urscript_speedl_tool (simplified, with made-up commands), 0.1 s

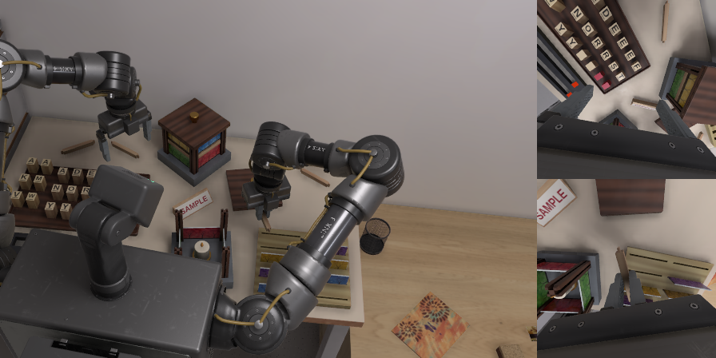R 96 1155 878, 0 100 4, 93 -2 36, 11. L -259 1066 1002, 0 100 0, 74 0 68, 110. Base. Camera 1266, 7 76 65, 100 -10 0

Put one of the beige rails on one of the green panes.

right: speedl(in_tool([-0.078, -0.195, -0.126, -0.01, 0.03, 0.50]), a=5)
right: rq_move(255)
left: speedl(in_tool([0.000, 0.000, 0.000, 0.00, 0.00, 0.00]), a=5)
left: rq_move(0)
set_base([0.000, 0.000, 0.00])
